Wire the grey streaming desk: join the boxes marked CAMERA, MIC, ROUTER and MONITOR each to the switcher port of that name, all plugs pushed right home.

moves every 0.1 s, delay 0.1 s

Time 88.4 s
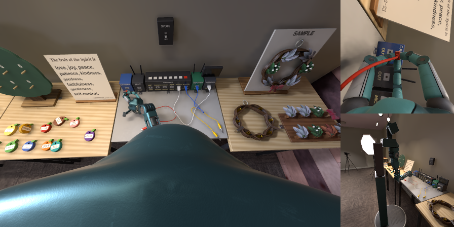C565 R428661363441508580530410531007t500487651i513507652m493504650e492645261 E501564

R492516512489512510500
R495510508492508506500
R498504503
hold
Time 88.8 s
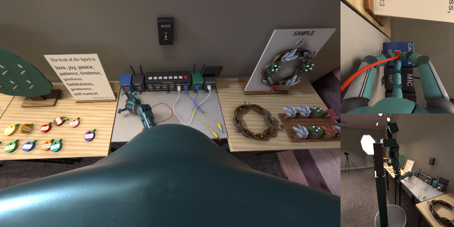C565 R426667367451512587545419536007t500487651i513507652m493504650e490644264 E501564

hold
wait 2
R500499501
hold
hold
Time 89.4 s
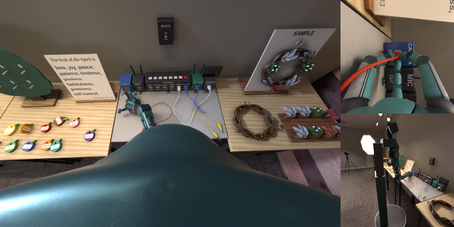C565 R426667367451512586545419537007t500487651i513507652m493504650e489644264 E501564

hold
R500501505501501499500
R499503509502502497500
R499503510502502497500
R499502508501502498500
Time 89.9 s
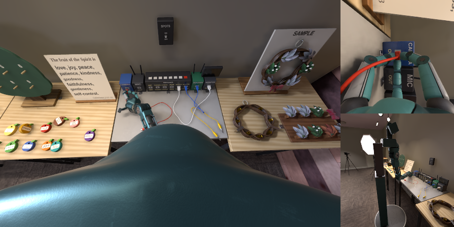C565 R426667369453512587544417535007t500487651i513507652m493504650e489644266 E501564

R500500507
R500499506
Rt500512494i484491490m510494493
Rt500513493i482490489m511493492
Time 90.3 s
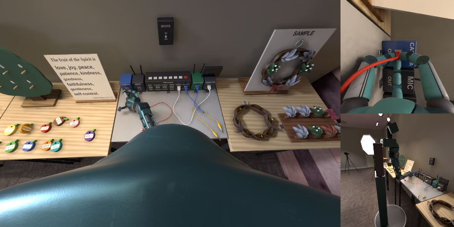C565 R425668372454512588543416534006t500487651i513507652m494504649e488643268 E501564

R499500503t500515492i480488487m513492490
Rt500516492i479488486m514492490
Rt500518490i476486483m517490487
R499500505t500521487i472484479m520488483
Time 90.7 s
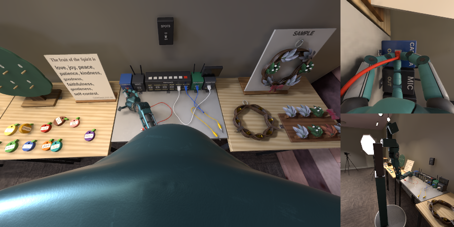C565 R425668373454512588543416534005t500488651i512507652m494503649e487643268 E501564

R499499508t500522487m521488483
R499499510i472484479
R498499511
R498498512
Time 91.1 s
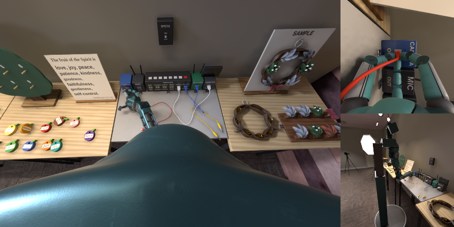C565 R425668374454512588543416534004t500488651i512507651m495503648e487643270 E501564

R498498512
hold
hold
hold
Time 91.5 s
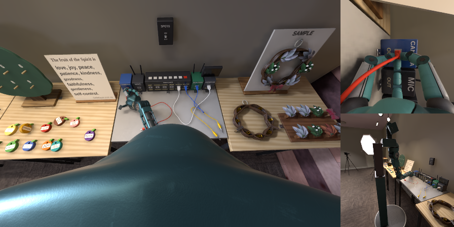C565 R426668375454512588543416534003t500488651i512507651m497502647e486642271 E501564

R497497511
R497497512500500500500
hold
R496497511
hold
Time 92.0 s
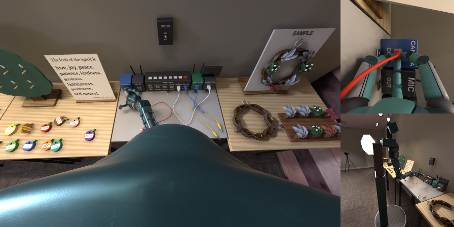C565 R426668376454513588543416535002t500488651i512507651m498501646e486642272 E501564

Rm517490487
R496498510t500517491i478487486m513493491
R498498505t500506497i492495496m504497497
R500499500500500500500t500499500i501500500m499500500
R500500499t500499500m499501500
Rt500499500i501501500m498501500
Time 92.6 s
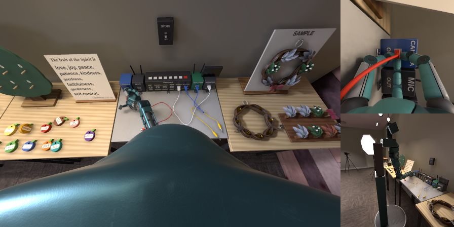C565 R426668375454513588543416535004t500486652i513508652m498501646e487642270 E501564

R500499499t500498500i501501500m497502501
R501498500t500496500i503502500m496502501
R501498500t500497499
R503498500500500499500t500498499i501501500m498501500
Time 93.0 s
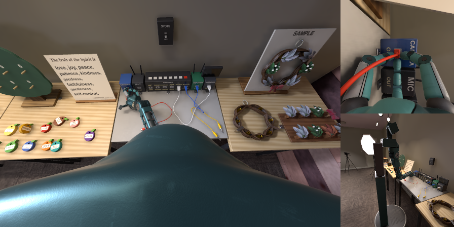C565 R426667375454513588543416535011t500483652i515509652m495503646e487642270 E501564

R507498498500500493500t500499499
R510497496500500486500
R510495495501500481500t500501500
R508495496501500480500t500500501m496502502
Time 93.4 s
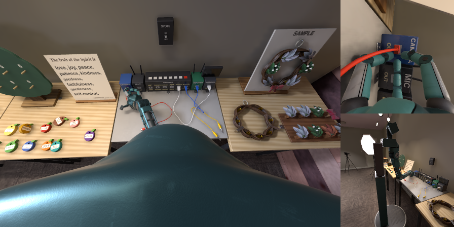C565 R429666374456518588531412535013t500481651i516509652m493504646e487643269 E501564

R506495497500500481500t500499501i501501500m492504504
R505494497500501481500t500498501m491505505
R504493496501501481500i502501501m493504504
R502493494501500481500m495503503
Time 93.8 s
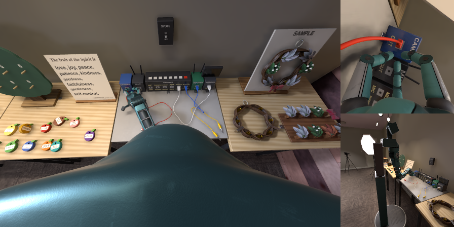C565 R432664372463529588506406534020t500481652i517510652m486508650e486642270 E501564

R501493493501500481500
R499493492501500481500t500499500
R498493492501500481500
R499492492500500481500
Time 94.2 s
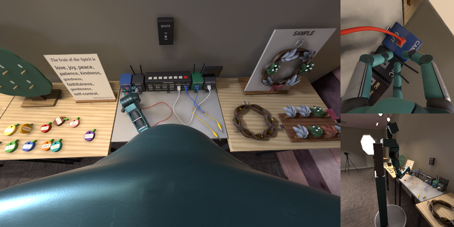C565 R433662369471537588480407532024t500480652i518510653m483510652e482641271 E501564

R499492493500500481500
R499492493501500481500
R499492492501500481500
R499491492501501481500
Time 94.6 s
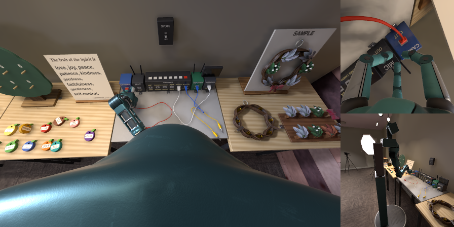C565 R433659366482543589456416532024t500479652i518510653m483510652e476640272 E501564

R499492493500501481500
R499492493500501482500
R499495495500500489500
R499498498501500496500
